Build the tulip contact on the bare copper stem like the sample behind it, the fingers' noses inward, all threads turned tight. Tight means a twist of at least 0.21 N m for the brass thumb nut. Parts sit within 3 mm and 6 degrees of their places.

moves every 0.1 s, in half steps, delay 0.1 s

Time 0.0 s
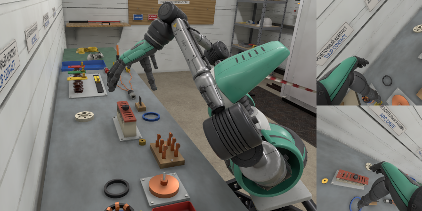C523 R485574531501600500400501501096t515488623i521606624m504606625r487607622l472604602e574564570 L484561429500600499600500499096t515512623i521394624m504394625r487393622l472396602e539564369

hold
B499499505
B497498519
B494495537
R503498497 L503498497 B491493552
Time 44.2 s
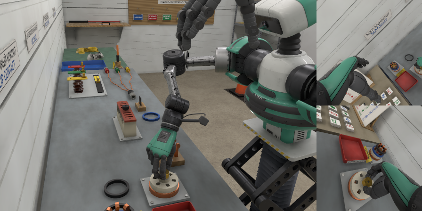C523 R509632423501600501444501417024t515527624i524566625m506565625r490541557l478540552e520567528 L525516356500600500599500511096t515512623i521394624m504394625r487393622l472396602e591539347

R500498497500604500500t502511497r499502499l500501499e497518430
R500498497500606500500t502515496i499493498m500494498
R500500500500608500500t503520494i499491498m500492497
R500498500501608502500t504522494m500491497e514524403
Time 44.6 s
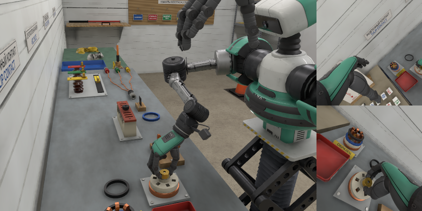C523 R509632423501600499402501480024t514527624i523565625m506565625r490543556l478542551e519572515 L525516356500600500599500511096t515512623i521394624m504394625r487393622l472396602e591539347

R502498499503604500500t504522493i499490497e518516405
R502500499502592499500t504521494e517496416
R502500499502574499500t503514496i499494498m500494497e514478435
R502498499502542499500t501504499i499498499m500498499e508474460
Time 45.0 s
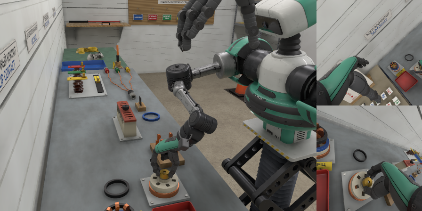C523 R509632423500600499413500549023t514527624i524565625m506565625r490543556l478542551e522575497 L525516356500600500599500511096t515512623i521394624m504394625r487393622l472396602e591539347

R500496500502508499500t501499500i499501500m500501500e500474487
R500496500502468499500t501498500i500501500e490466516
R500496500502436499500t501498500i500502500m500501500
R500496500500414500500t500498500i500502500m500502500
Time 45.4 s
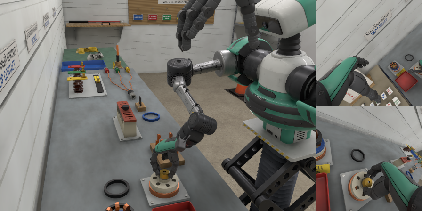C523 R509631423500600500410500544027t514525624i524567625m506567626r490543556l478542551e522569494 L525516356500600500599500511096t515512623i521394624m504394625r487393622l472396602e591539347

R501498502500402500500t500494500i500506500m500506500r500499502l500499501
R500498500500396500500t500494500i500507500m500507500r500498504l500499504
R498500501500394500500r500499503l501498506
R498500501500394500500t501499500r500499506e498482587
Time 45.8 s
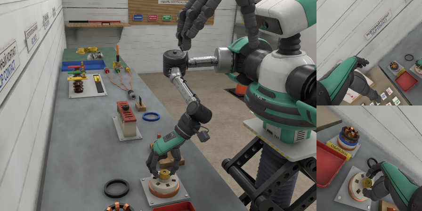C523 R509631422501600500404501473039t514519624i524573625m506574626r490541559l478540553e519564510 L525516356500600500599500511096t515512623i521394624m504394625r487393622l472396602e591539347

R500500503500396500500l501500502
R500498503500404500500r500500504l500500502
R498500501500412500500r500500502e504480533
R497500500499420498500r500500502l500500502
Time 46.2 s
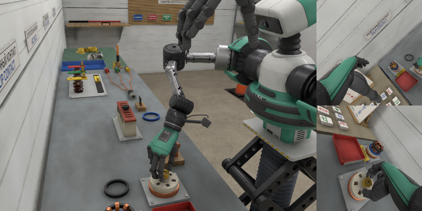C523 R509631423500600501448501415041t515519624i524575625m506575626r490541564l478539557e519561525 L525516356500600500599500511096t515512623i521394624m504394625r487393622l472396602e591539347

R497498500499426498500
R497500500500430500500l501500501
R497500500500428500500r500499501
R500500500500422500500e500564482
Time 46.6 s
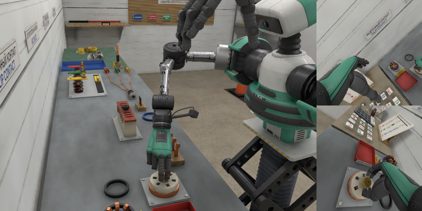C523 R508631423500600502500502400041t515519624i524575625m506575626r490541565l478539559e519560527 L525516356500600500599500511096t515512623i521394624m504394625r487393622l472396602e591539347

R500500500499418498500
R498502501500408500500
R500500500500400500500
R503500500500396500500
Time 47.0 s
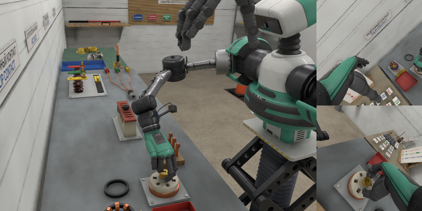C523 R508631423500600501561501421041t515519624i524575625m506575626r490540566l479539559e519571519 L525516356500600500599500511096t515512623i521394624m504394625r487393622l472396602e591539347

R503500500500396500500t500502500i500498500m500498500
R500500500501406502500t500505500m500497499r500500499
R500500500501424502500t500501500m500498500r500501500
R500498500501456502500t500505499i499497499m500497499r500500499
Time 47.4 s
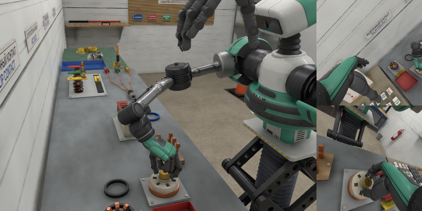C523 R508631423501600499598499480036t515522624i524573625m506573625r490540566l479539559e522573498 L525516356500600500599500511096t515512623i521394624m504394625r487393622l472396602e591539347

R498498501503484503500t500499500i499500500m500501500r500500501
Ri500501500m500501500
hold
R500500500t500501500i500498500m500498500
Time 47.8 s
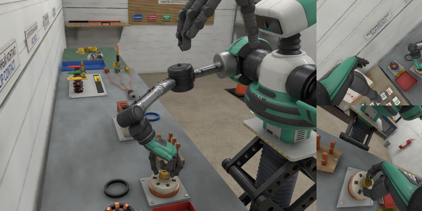C523 R508631423500600500600500493036t515522624i523573625m506573625r490540566l479539559e524573491 L525516356500600500599500511096t515512623i521394624m504394625r487393622l472396602e591539347

Rt500504500i500496500m500495500
R500502500
Rt500503500i500496500m500495500
Rt500503500i500496500m500495500
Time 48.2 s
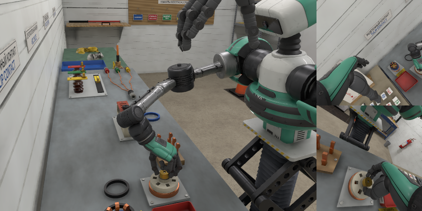C523 R508631423500600501600500493029t515525624i524569625m506569625r490540567l479539559e524573491 L525516356500600500599500511096t515512623i521394624m504394625r487393622l472396602e591539347

Rt500503500i500496500m500501500
Rt500503500i500501500
Rt500509498i499496499m500494498r500500498
Rt501517495i499491498m499489497r500500497l500500497
Rr500500497l501500497
Rt502518494i499490497m500489496r500500497
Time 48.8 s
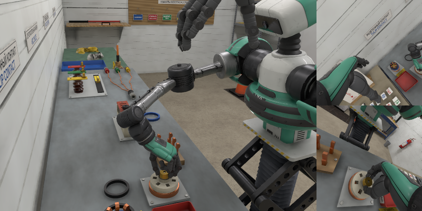C523 R508631423500600501600500493024t515528624i523567625m506567625r490540565l479539558e524573491 L525516356500600500599500511096t515512623i521394624m504394625r487393622l472396602e591539347

Rt502517494m500490496r500500497l501501498
R500500500500504500500t501516495i499491497r500500497l500500498
R500500500500530500500i499492498m500491497r500500497l500500498e489498537
R500500500498562501500t501517495r500500497l500500498
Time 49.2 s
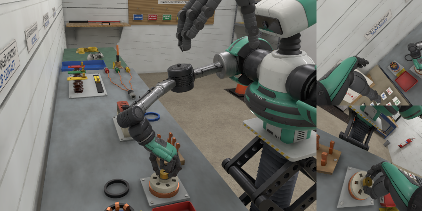C523 R508632423500600501599500489023t515528624i524566625m506566625r490540561l479540555e524573491 L525516356500600500599500511096t515512623i521394624m504394625r487393622l472396602e591539347

R498500501498586501500t502520493i498490497m500490496l500501498
R498500501499600498500t502522493i498489497m499489496r500501498l500501498e483502609
R498500501499606498500t503524491i498488496m499487495r500501498l500501498
R497500500500606500500t503524492
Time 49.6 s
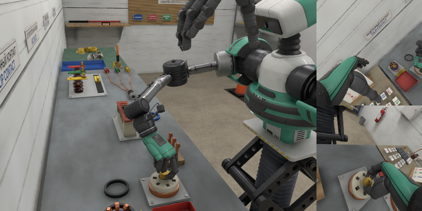C523 R509632423500600501572501431023t515529623i524566625m506566625r490540558l478541552e520574510 L525516356500600500599500511096t515512623i521394624m504394625r487393622l472396602e591539347

R499498498498598501500t502523492m500488495r500501499l500501499e500470572
R499500498498590501500
R499500498497584500500t501522493i498489497m500490496r500502499
R499498498497580500500t501521493i498490497
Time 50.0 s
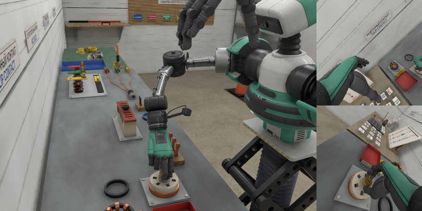C523 R509632423500600501509501400022t516528624i524566625m506566625r490541557l478542551e520568526 L525516356500600500599500511096t515512623i521394624m504394625r487393622l472396602e591539347

R499500498499578498500t501519494m500491497e500486510
R499500498500580500500i498491497
R499500498500586500500t502518495m499492497r499501500
R499500498500592500500i498492498
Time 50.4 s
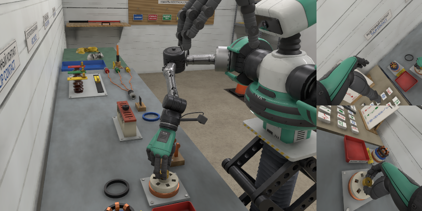C523 R509632423501600501452501412023t515528624i524565625m507566625r490543556l478542551e520564528 L525516356500600500599500511096t515512623i521394624m504394625r487393622l472396602e591539347

R499500498500600500500e496520444
R497500500500606500500
R497500500500608500500e503520412
R499500498502608499500
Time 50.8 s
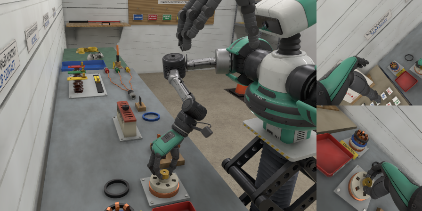C523 R509632423501600499405501468023t515528624i523565625m506565625r490543556l478542551e519569518 L525516356500600500599500511096t515512623i521394624m504394625r487393622l472396602e591539347

R500500500502608499500
R500502500503604500500e521518408
R501502502503592500500e518490418
R501500502502568499500t502512497i499495499m500495499e515476439
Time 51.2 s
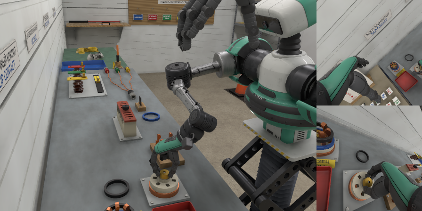C523 R509632423500600499410501543023t514528624i523565625m505566625r490543556l478542551e522574499 L525516356500600500599500511096t515512623i521394624m504394625r487393622l472396602e591539347

R501500502502536499500t500502500i500499500m500499500e507476468
R500498500502500499500t500499500i500501500m500501500e499472493
R500498500502460499500t500498500i500501500e488468523
R500498500502426499500t500498500i500502500m500502500
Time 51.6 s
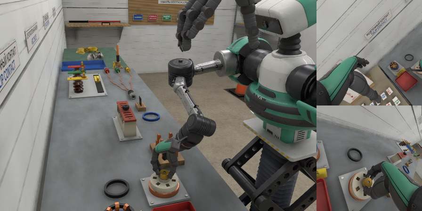C523 R508632423500600499418501557026t514526624i523567625m505567625r490543556l478542551e523568491 L525516356500600500599500511096t515512623i521394624m504394625r487393622l472396602e591539347

R501498502500404500500t500498500i500503500m500502500
R501496502500392500500t500493500i500507500m500507500r500498502l500499502
R501498502500386500500t500494500r500499503l500499503
R498498501500386500500m501504500r500498507l501498506e493480596
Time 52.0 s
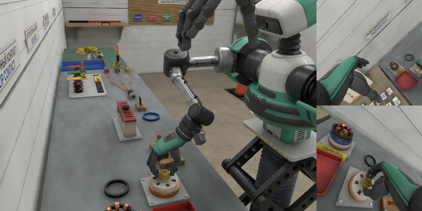C523 R509631423501600500401501487036t514521624i523572625m505572625r490542557l478541552e519563505 L525516356500600500599500511096t515512623i521394624m504394625r487393622l472396602e591539347

R498498501498388501500t501499500l501499504
R500498500498392501500r500500504l500500503e504480571
R498498501498406501500r500500502l500500502
R497498500499420498500r500500502
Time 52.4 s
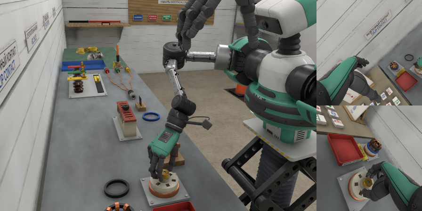C523 R509631423500600501441501419041t515519624i523574625m506574625r490541564l478540557e519559523 L525516356500600500599500511096t515512623i521394624m504394625r487393622l472396602e591539347

R497500500499426498500
R497498500497430500500l501500501
R497498500500434500500r500499501
R499498498500432500500e499558493
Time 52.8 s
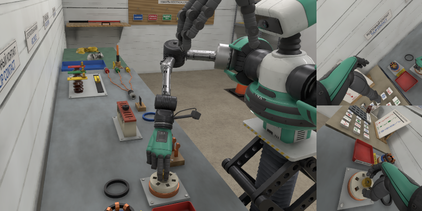C523 R509632423500600501492501400041t515519624i523574625m506574625r490541565l478540559e519557527 L525516356500600500599500511096t515512623i521394624m504394625r487393622l472396602e591539347

R500500500500422500500l500499501e503590482
R500502503500410500500
R500502503500398500500
R500500500500390500500t500501500m500499500
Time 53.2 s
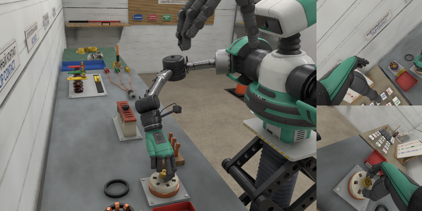C523 R508631423500600501551501414041t515519624i523574625m506574625r490540566l478539560e520571522 L525516356500600500599500511096t515512623i521394624m504394625r487393622l472396602e591539347

R502500499500396500500t500503500i500499500
R502500499501410502500t500509499i500496500m500496499r500501498l501500498
R500500500501438502500t500503500i500499500m500498500r500501500l501500500
R498498501501472502500t500499500m500500501
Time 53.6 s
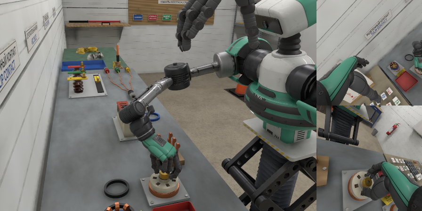C523 R509631423501600500595499468033t515524624i523572625m506572625r490540565l479539559e521575502 L525516356500600500599500511096t515512623i521394624m504394625r487393622l472396602e591539347

Rm500501500r500500501l500500501
Rm500501500
Rm500499500
R502502499t500506500i500494500m500493500
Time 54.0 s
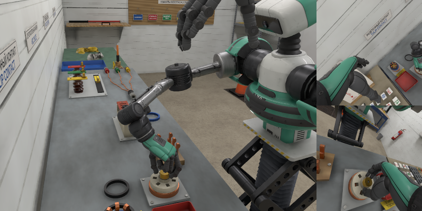C523 R508631423500600500597500474037t515521624i523573625m506573625r490540566l479539560e522574498 L525516356500600500599500511096t515512623i521394624m504394625r487393622l472396602e591539347

Rt500510500i500489500m500489500
R502504499t500505499i500498499m500498499
Rt501512497i499496499m500496498r500500497l500501498
R498502501498516501500t502523492i499491497m499491495l501500497e494496521
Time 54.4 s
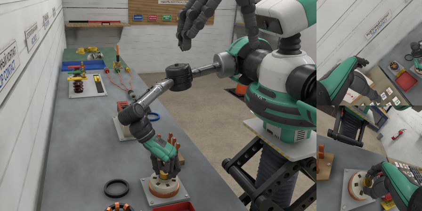C523 R508632423500600500597500474026t515526624i524568625m506567625r490540566l479539560e522574497 L525516356500600500599500511096t515512623i521394624m504394625r487393622l472396602e591539347

R500502500500542500500t503527491i499488497m499488495r500500497l501500497
R500500500500566500500r500500497l501501497
R500500500500582500500t503526490i498487496m500487495r500500497l501500498e490504589
R500500500500590500500r500500497l500500498
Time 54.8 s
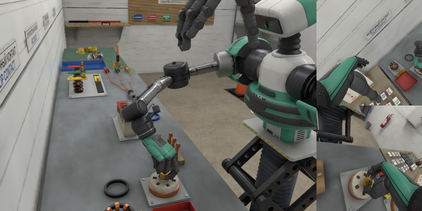C523 R508632423499600501581501442023t516529624i524567625m506566624r490540562l479540556e521574506 L525516356500600500599500511096t515512623i521394624m504394625r487393622l472396602e591539347

R500500500498592501500t502526490r500500497l500500498e497484585
R500500500497592500500
R499500498499588498500r500501497l500501498
R499500498499584498500
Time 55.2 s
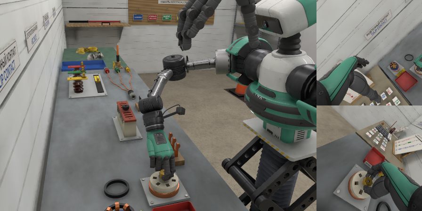C523 R509632423500600501526501404022t516529624i524567625m506566624r490540559l479540553e520571524 L525516356500600500599500511096t515512623i521394624m504394625r487393622l472396602e591539347

R500500497500582500500e501486523
R500500497500582500500r500501499l500501499e505520512
R499500498499586498500
R496500498499590498500
